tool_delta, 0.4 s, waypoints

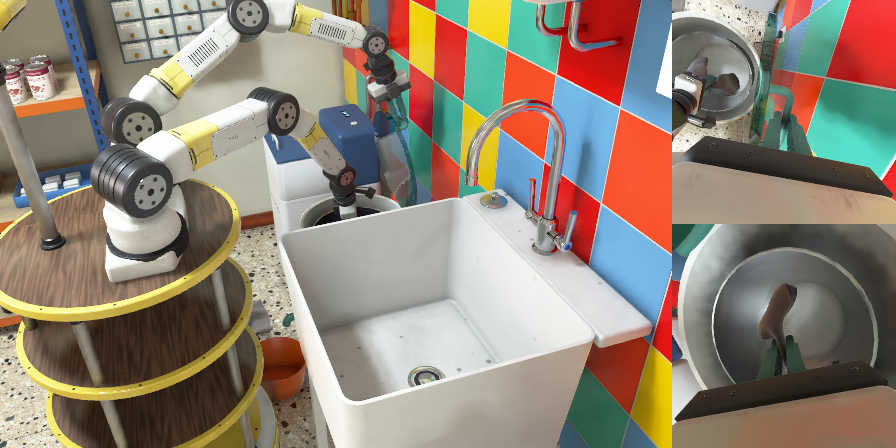R -5 1052 1633, 13 94 30, 5 30 -95, 9. L 152 719 1694, 30 95 9, 91 -31 26, 12. Camera 1648, -3 53 85, 100 6 0

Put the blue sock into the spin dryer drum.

R494520571491502499496 L500500502501500500497
